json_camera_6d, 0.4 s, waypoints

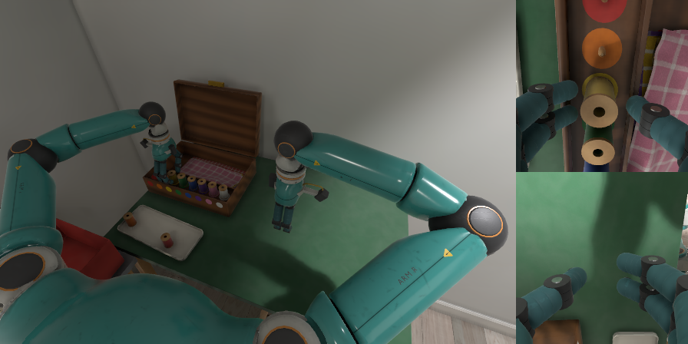R 72 114 637, 3 73 68, -38 63 -67, 24, tips 0 -21 146, 12 20 146, -12 20 147. L -297 7 898, 2 73 68, 38 -64 67, 40, tips 0 29 146, 12 -28 146, -12 -28 146. Base. Camera 1479, -3 -73 -68
{"right": {"position": [0.072, 0.114, 0.637], "rotation": [0.925, 0.239, -0.296, -0.379, 0.635, -0.673], "gripper": 0.024, "thumb": [0.000, -0.021, 0.146], "index": [0.012, 0.020, 0.146], "middle": [-0.012, 0.020, 0.147]}, "left": {"position": [-0.297, 0.007, 0.898], "rotation": [-0.926, -0.241, 0.291, 0.377, -0.636, 0.673], "gripper": 0.040, "thumb": [0.000, 0.029, 0.146], "index": [0.012, -0.028, 0.146], "middle": [-0.012, -0.028, 0.146]}, "base": [0.000, 0.000, 0.000]}

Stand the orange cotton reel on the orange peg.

{"right": {"position": [0.072, 0.114, 0.637], "rotation": [0.925, 0.239, -0.296, -0.379, 0.635, -0.673], "gripper": 0.024, "thumb": [0.000, -0.021, 0.146], "index": [0.012, 0.020, 0.147], "middle": [-0.012, 0.020, 0.147]}, "left": {"position": [-0.297, 0.001, 0.892], "rotation": [-0.926, -0.241, 0.291, 0.377, -0.636, 0.673], "gripper": 0.040, "thumb": [0.000, 0.029, 0.146], "index": [0.012, -0.028, 0.146], "middle": [-0.012, -0.028, 0.146]}, "base": [0.000, 0.000, 0.000]}
